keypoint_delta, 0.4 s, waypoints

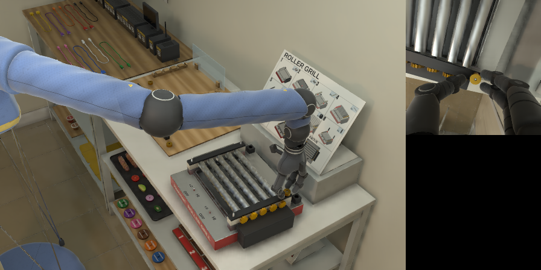R 283 1141 1110, 0 100 1, 74 -1 67, 30, tips 0 -27 176, 15 24 178, -15 26 178. Base. Camera 2160, 0 63 78, 100 0 0

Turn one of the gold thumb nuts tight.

R503501503536499487466499510t500500500i500500500m500499500 B500500500
